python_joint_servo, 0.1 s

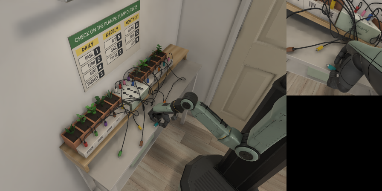R joints 67 -1 119 6 -80 12, 316 -420 14, 20 6 -98, 29 -96 0, 13, tips 22 34 129, 23 78 130, 8 53 89, -13 48 80. Torso joints 580. Base. Camera 733 48 884, -39 -57 -72, -83 56 0
arm.servo_j([1.166, -0.020, 2.083, 0.096, -1.393, 0.201])
arm.gripper.move(0.013)
arm.move_thumb(0.022, 0.034, 0.129)
arm.move_index(0.023, 0.078, 0.130)
arm.move_middle(0.008, 0.053, 0.089)
arm.move_ring(-0.013, 0.048, 0.080)
torso.move(0.580)
base.move(0.000, 0.000, 0.000)

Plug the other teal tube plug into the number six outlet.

arm.servo_j([1.154, -0.025, 2.082, 0.067, -1.384, 0.243])
arm.gripper.move(0.012)
arm.move_thumb(0.023, 0.033, 0.128)
arm.move_index(0.023, 0.078, 0.131)
